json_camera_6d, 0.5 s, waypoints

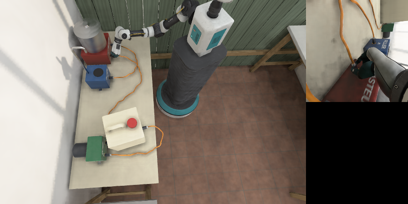R -358 -424 1379, -64 23 73, 19 97 -14, 4, tips 20 34 124, 16 62 126, 7 45 63, -10 43 56, -22 41 51. Base. Camera 2021, 2 -36 -93
{"arm": {"position": [-0.358, -0.424, 1.379], "rotation": [0.743, -0.047, 0.668, 0.188, 0.972, -0.140], "gripper": 0.004, "thumb": [0.020, 0.034, 0.124], "index": [0.016, 0.062, 0.126], "middle": [0.007, 0.045, 0.063], "ring": [-0.010, 0.043, 0.056], "little": [-0.022, 0.041, 0.051]}, "base": [0.000, 0.000, 0.000]}

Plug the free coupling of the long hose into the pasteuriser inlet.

{"arm": {"position": [-0.370, -0.427, 1.377], "rotation": [0.727, -0.059, 0.684, 0.201, 0.971, -0.129], "gripper": 0.000, "thumb": [0.021, 0.069, 0.107], "index": [0.023, 0.024, 0.106], "middle": [0.007, 0.045, 0.063], "ring": [-0.010, 0.044, 0.056], "little": [-0.022, 0.041, 0.051]}, "base": [0.000, 0.000, 0.000]}
